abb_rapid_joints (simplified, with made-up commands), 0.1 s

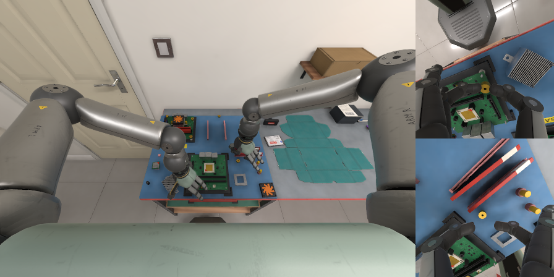R joints 101 27 -128 108 -59 0 -67, 466 -169 65, -2 -5 -100, -58 -82 5, 31, tips 0 -25 129, 23 101 131, 0 23 130, -23 100 132. L joints 87 26 -112 130 -71 -17 72, 323 87 65, -2 -5 -100, 48 88 -5, 12, tips 0 17 129, 23 -82 144, 0 -13 130, -23 -78 145. Torso joints 773. Base. Head 0 54. Camera 128 -1 690, 58 0 -81, 0 -100 0
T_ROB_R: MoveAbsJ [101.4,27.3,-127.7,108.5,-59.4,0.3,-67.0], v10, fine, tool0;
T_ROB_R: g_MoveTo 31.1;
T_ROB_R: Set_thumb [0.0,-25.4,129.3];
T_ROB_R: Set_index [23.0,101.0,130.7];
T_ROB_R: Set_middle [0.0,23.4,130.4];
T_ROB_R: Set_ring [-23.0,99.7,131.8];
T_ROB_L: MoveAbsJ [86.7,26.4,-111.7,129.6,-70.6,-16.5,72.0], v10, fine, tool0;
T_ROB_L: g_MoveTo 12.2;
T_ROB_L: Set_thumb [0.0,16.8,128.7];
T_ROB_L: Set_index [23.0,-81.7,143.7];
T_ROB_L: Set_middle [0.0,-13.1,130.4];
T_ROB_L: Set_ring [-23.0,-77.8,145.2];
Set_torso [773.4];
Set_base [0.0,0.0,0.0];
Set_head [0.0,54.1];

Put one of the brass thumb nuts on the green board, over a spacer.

T_ROB_R: g_MoveTo 30.6;
T_ROB_R: Set_thumb [0.0,-25.0,129.2];
T_ROB_R: Set_index [23.0,103.0,129.3];
T_ROB_R: Set_middle [0.0,23.8,130.6];
T_ROB_R: Set_ring [-23.0,103.5,128.0];
T_ROB_L: MoveAbsJ [85.4,24.4,-112.0,129.1,-70.5,-17.2,71.6], v150, fine, tool0;
T_ROB_L: g_MoveTo 0.0;
T_ROB_L: Set_thumb [0.0,11.9,126.5];
T_ROB_L: Set_index [23.0,-79.3,144.8];
T_ROB_L: Set_middle [0.0,-5.9,126.6];
T_ROB_L: Set_ring [-23.0,-78.2,145.0];
